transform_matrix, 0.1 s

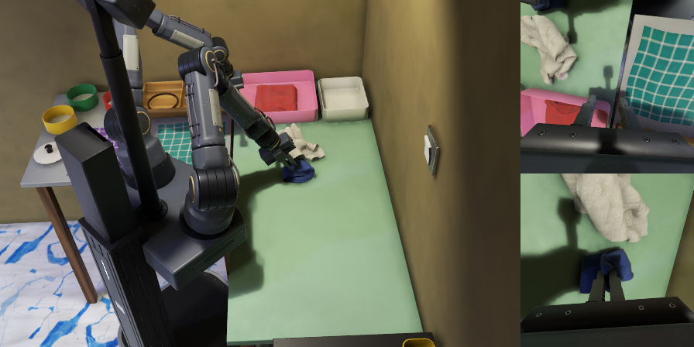R 467 -86 46, 43 -26 -86, 74 -44 50, 7. L 463 193 162, 11 -9 -99, -76 64 -14, 39. Base. Camera -558 -1117 1368, 48 56 -68, 72 -69 -6
right matrix: 0.509 0.745 0.432 0.467 0.861 -0.439 -0.257 -0.086 -0.002 0.503 -0.864 0.046; gripper: 0.007
left matrix: -0.645 -0.756 0.107 0.463 -0.764 0.639 -0.089 0.193 -0.001 -0.139 -0.990 0.162; gripper: 0.039
base: 0.000 0.000 0.000

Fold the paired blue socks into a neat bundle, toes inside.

right matrix: 0.509 0.743 0.435 0.466 0.861 -0.439 -0.258 -0.086 -0.001 0.505 -0.863 0.046; gripper: 0.014
left matrix: -0.645 -0.756 0.107 0.462 -0.764 0.639 -0.089 0.193 -0.001 -0.139 -0.990 0.162
